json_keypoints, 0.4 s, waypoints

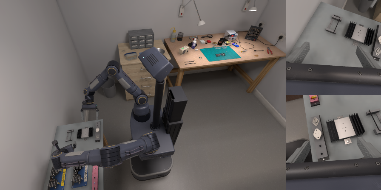R 499 -129 97, 12 70 -71, 98 -18 0, 110. L 633 110 151, 22 -67 -70, -95 -31 0, 110. Base. Camera 179 595 1150, -11 -65 -75, -98 18 0
{"right": {"points": [484.5, -213.1, 181.6, 435.1, -117.8, 97.2, 563.1, -140.7, 96.7]}, "left": {"points": [606.2, 190.8, 235.4, 570.8, 89.8, 150.7, 694.4, 129.9, 151.1]}, "base": [0.0, 0.0, 0.000]}

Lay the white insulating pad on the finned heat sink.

{"right": {"points": [469.7, -134.7, 193.3, 430.7, -86.0, 81.4, 520.3, -93.4, 83.0]}, "left": {"points": [605.5, 190.4, 236.3, 570.1, 89.4, 151.5, 693.8, 129.5, 151.9]}, "base": [-0.1, -0.1, 0.000]}
